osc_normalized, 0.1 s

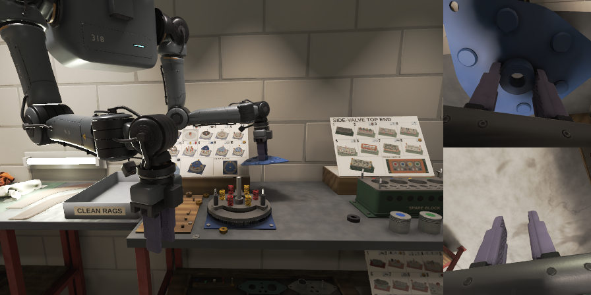R 478 -162 161, -1 0 -100, -27 96 0, 31. L 300 512 185, 8 3 -100, -31 95 0, 43. Base. Camera 855 -409 419, -65 74 -18, 76 65 -2

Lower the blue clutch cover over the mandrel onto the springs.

[0.000, 0.000, 0.000, 0.000, 0.000, 0.000, 0.35, 0.000, -0.140, 0.031, 0.008, -0.023, -0.005, 0.29, 0.000, 0.000, 0.000]
